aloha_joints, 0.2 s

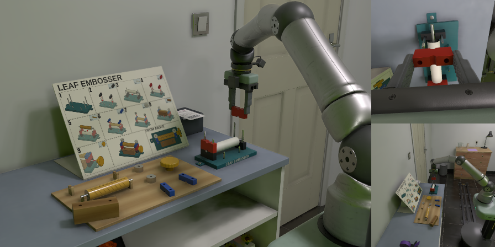R joints 22 50 -8 61 7 70 60, 635 -294 155, 0 1 -100, -100 1 0, 57. Torso joints 502. Base. Camera -312 778 576, 71 -63 -32, -66 -75 0
[0.387, 0.868, -0.145, 1.066, 0.122, 1.219, 1.052, 0.51, 0.502, 0.000, 0.000, 0.000]

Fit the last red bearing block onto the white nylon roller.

[0.386, 0.878, -0.145, 1.079, 0.124, 1.195, 1.052, 0.42, 0.502, 0.000, 0.000, 0.000]
